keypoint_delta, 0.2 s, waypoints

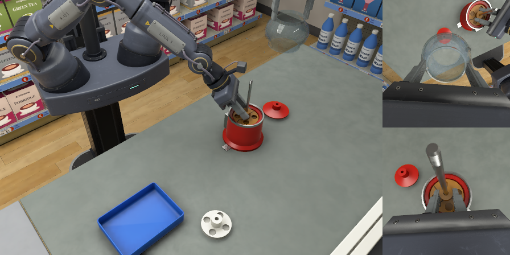R 166 681 773, 63 77 -13, -20 0 -98, 26. L 285 437 917, 0 100 0, -99 0 -11, 84. Base. Camera 1590, 0 70 72, 100 0 0

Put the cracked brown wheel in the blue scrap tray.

R499494500498500487503500512 L500500500504499500495499499 B500500500
